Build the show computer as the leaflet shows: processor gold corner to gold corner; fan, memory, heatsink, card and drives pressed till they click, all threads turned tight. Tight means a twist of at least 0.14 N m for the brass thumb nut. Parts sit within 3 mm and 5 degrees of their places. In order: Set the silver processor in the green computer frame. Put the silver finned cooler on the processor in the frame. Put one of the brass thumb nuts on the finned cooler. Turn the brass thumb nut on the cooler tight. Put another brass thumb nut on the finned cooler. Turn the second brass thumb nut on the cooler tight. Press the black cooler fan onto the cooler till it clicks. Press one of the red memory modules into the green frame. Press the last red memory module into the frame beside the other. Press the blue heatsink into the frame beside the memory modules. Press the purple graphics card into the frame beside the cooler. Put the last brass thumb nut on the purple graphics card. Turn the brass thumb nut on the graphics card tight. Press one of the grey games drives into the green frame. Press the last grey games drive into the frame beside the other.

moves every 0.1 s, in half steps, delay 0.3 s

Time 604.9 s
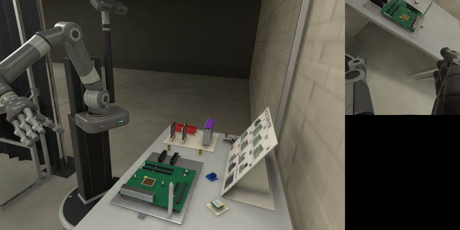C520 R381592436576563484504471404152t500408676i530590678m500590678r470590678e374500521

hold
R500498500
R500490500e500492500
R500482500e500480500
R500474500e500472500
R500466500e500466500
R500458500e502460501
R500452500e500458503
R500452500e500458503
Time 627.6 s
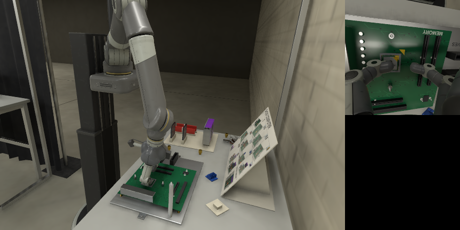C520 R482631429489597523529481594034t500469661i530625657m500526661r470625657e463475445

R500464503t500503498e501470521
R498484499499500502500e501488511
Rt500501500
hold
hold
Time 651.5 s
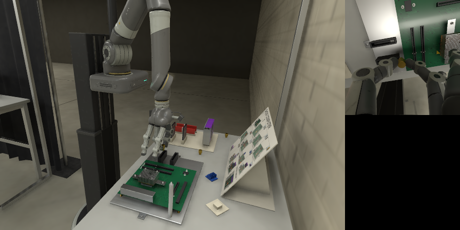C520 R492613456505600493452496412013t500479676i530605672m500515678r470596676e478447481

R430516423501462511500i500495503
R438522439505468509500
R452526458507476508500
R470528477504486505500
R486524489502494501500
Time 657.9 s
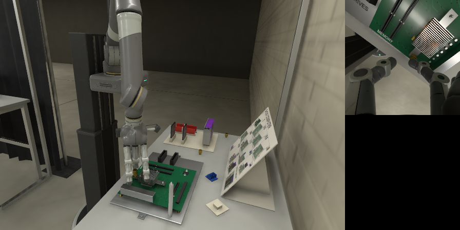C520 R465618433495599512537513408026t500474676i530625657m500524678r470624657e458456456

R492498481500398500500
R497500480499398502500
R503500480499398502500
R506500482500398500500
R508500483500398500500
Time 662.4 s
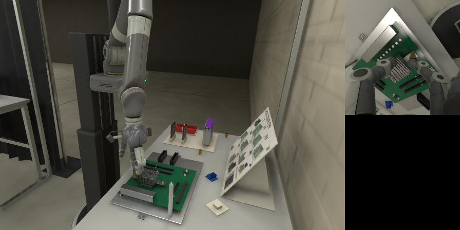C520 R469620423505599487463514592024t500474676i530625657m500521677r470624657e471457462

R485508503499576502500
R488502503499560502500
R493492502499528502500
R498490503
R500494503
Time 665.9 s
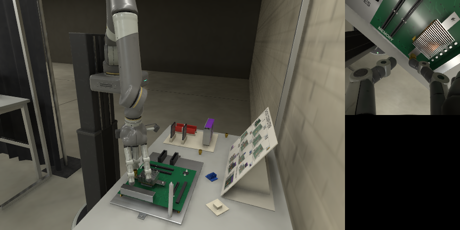C520 R464618433494599512545514412027t500474676i530625657m500524679r470624657e454457455

R497498480499392502500
R499498479499392502500
R503500480500394500500
R509500482500394500500
R512500484499394502500
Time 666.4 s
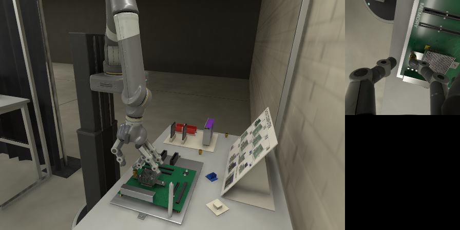C520 R461618428487599501599513495027t500474676i530625657m500524679r470624657e453456455

R515500487497394500500
R517500491498392499500
R518500493500394500500
R514506495500428500500
R507516498500472500500
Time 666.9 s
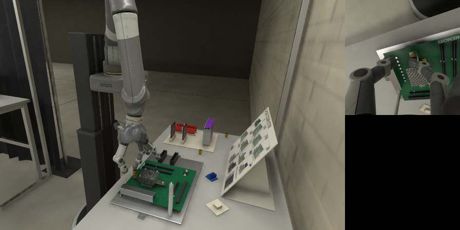C520 R464618423492599488554514583027t500474676i530625657m500524679r470624657e452455455

R496516499500528500500
R486510499498582499500
R482508501498608499500
R481508505499614502500e516508499
R483506512499614502500m500503502e512508497
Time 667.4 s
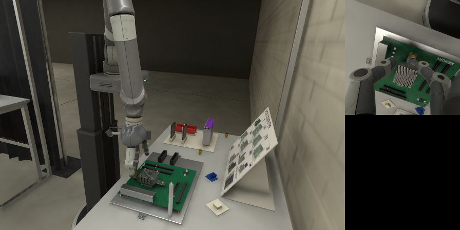C520 R466620422498599487512513598024t500474676i530625657m500522677r470624657e451457454

R485506516500614500500m500504503e512508497
R488508519500614500500m500505503e511508496
R493508522500614503500
R497506523502614501500m500507503
R504508524502612501500m500507504
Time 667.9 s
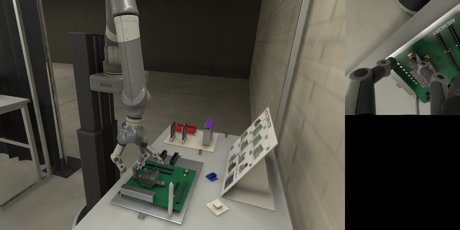C520 R462620425488599494591513540023t500474676i530625657m500521676r470624657e454457454

R508508522502612501500m500508504
R513508520502614501500m500509504
R517508518503614500500m500510504
R520508513503612500500m500511504
R523508510503612500500m500512504
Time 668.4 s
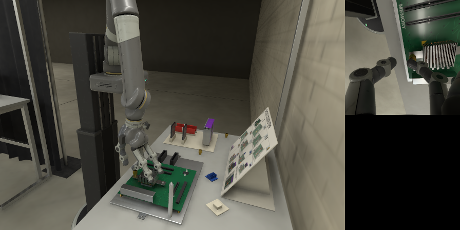C520 R462620431490599508579513440022t500474676i530625657m500519677r470624657e454458453

R525508504503612500500m500513504
R526508500501612498500m500514505
R525508494501612498500m500514505
R523508487501612498500m500515505
R519510482501612498500
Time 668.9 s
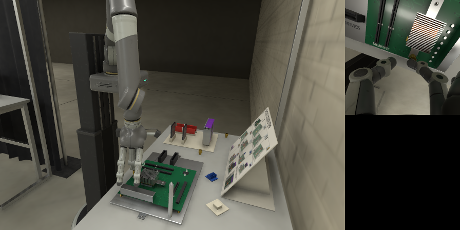C520 R467620433502599513485513402022t500474676i530625657m500520677r470624657e454458453

R514510478501612498500m500515504
R510510477501612498500m500516505
R506510476500612497500m500516505
R500510474500612497500m500516505e492504494
R494510475501612498500m500516505e498506493
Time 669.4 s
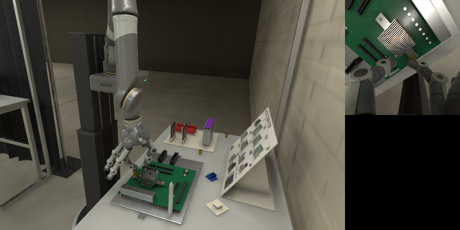C520 R472620430513599505407513465023t500474676i530625657m500521677r470624657e456457455

R490510477500612500500e505506496
R486512482500612500500m500517505e513506500
R483512487498608499500e532510507
R482512491498600499500e552512515
R483510492500590500500m500518505e561516519
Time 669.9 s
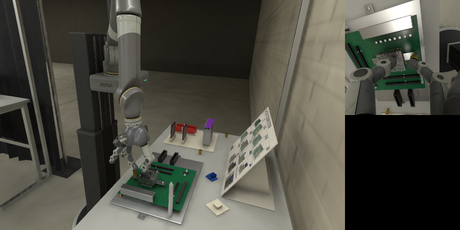C520 R471620424510599491424514564025t500474676i530625657m500522678r470624657e460456457

R485510493500580500500
R485510496499578502500m500520505
R486510499499578502500m500520505
R488510503499576502500m500520505
R492502504499552502500
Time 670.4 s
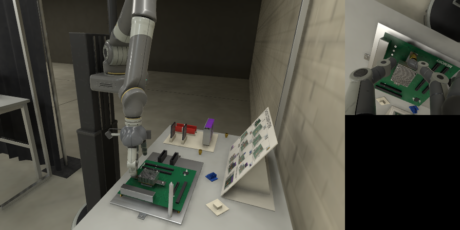C520 R467620422500599487503513599023t500474676i530625657m500521677r470624657e476459464

R498492503m500519505e530508526
R500492503
R502498504500502500500m500510502
Rm500503501
Rm500493499
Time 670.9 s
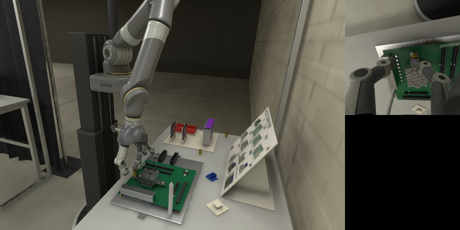C520 R463619422493599488552514585034t500474676i530625657m500531680r470624657e492464473

Rm500486496
Rm500486496
R502498497499488502500m500487496
R506498492497456500500m500486496
R512500494500430500500m500495499
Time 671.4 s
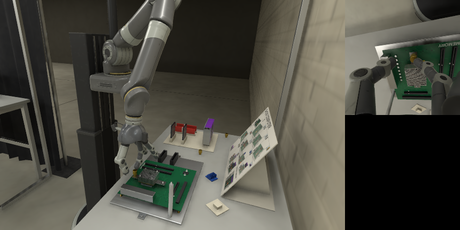C520 R464619423493599489552513584038t500474676i530625657m500535681r470624657e492464474

R514500495501422498500m500499500
R516500499501420498500m500502501
R514498501498420499500e419478460
R515498504498416499500e418482462
R515500507501410498500e427490467
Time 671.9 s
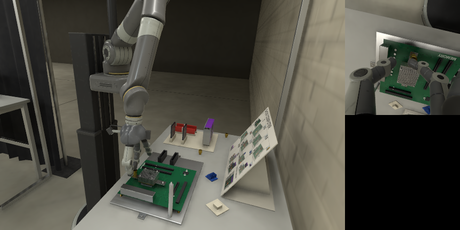C520 R466619422498599486509514599024t500474676i530625657m500522678r470624657e482459468

R517500511501404498500e440494474
R515500514500396500500e452498480
R512500517500392500500e464500485
R508500519501392498500
R504500521501392498500
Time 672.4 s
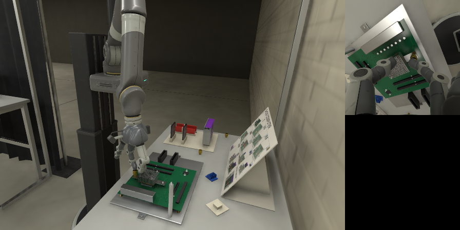C520 R471618423509599490432514572026t500474676i530625657m500523678r470624657e463455459

R498500522503392500500
R494500521502392501500
R490500520500392500500
R485500516500392500500
R483500512502394501500
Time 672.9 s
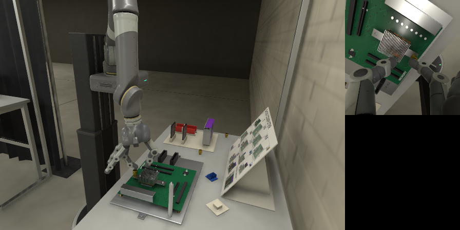C520 R473618429514599503404514476026t500474676i530625657m500523678r470624657e456456456

R483502509502394501500
R481500505502392501500
R479500501500392500500
R478500496500392500500
R481500493500392503500
